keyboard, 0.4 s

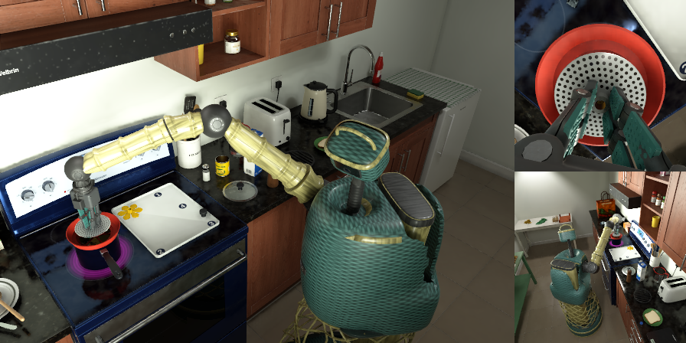R -579 1049 1188, 0 100 0, 96 0 -28, 19. Base. Camera 1224, 1 57 82, 100 -2 0

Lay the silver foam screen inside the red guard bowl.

> f10 x19
